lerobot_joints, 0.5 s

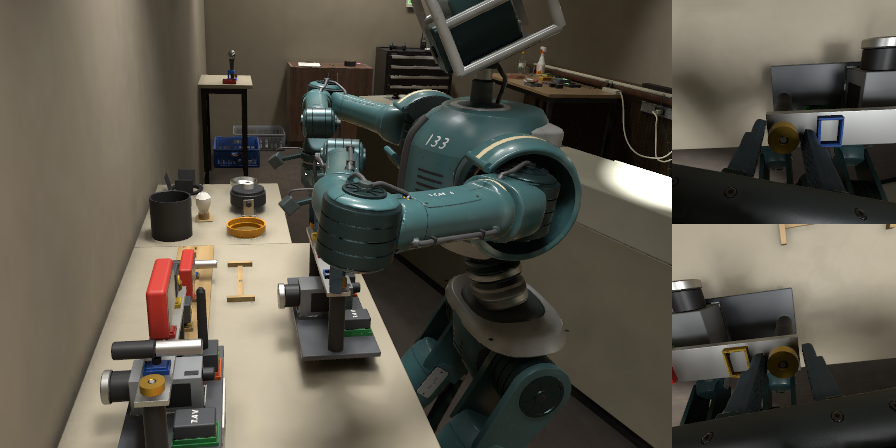R joints 98 59 -91 142 -83 89 78, 279 -184 182, -1 2 -100, 9 -100 -2, 38. L joints 96 34 -89 134 96 -90 -96, 281 86 182, 0 0 -100, -28 -96 0, 39. Torso joints 408. Base. Camera 453 989 628, -17 -92 -35, -99 17 4
{"right_j1.pos": 98.0, "right_j2.pos": 58.8, "right_j3.pos": -91.4, "right_j4.pos": 142.2, "right_j5.pos": -82.7, "right_j6.pos": 89.1, "right_j7.pos": 78.1, "right_grip.pos": 35, "left_j1.pos": 95.9, "left_j2.pos": 33.6, "left_j3.pos": -89.3, "left_j4.pos": 134.4, "left_j5.pos": 96.3, "left_j6.pos": -89.6, "left_j7.pos": -95.6, "left_grip.pos": 35, "t1.pos": 408.1, "forward.pos": 0.0, "left.pos": 0.0, "turn_left.pos": 0.0}

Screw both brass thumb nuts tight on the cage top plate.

{"right_j1.pos": 97.4, "right_j2.pos": 59.0, "right_j3.pos": -90.2, "right_j4.pos": 142.5, "right_j5.pos": -82.8, "right_j6.pos": 89.6, "right_j7.pos": 13.1, "right_grip.pos": 35, "left_j1.pos": 98.6, "left_j2.pos": 33.5, "left_j3.pos": -91.4, "left_j4.pos": 134.3, "left_j5.pos": 97.4, "left_j6.pos": -87.7, "left_j7.pos": -44.1, "left_grip.pos": 35, "t1.pos": 406.3, "forward.pos": 0.1, "left.pos": 0.0, "turn_left.pos": 0.0}
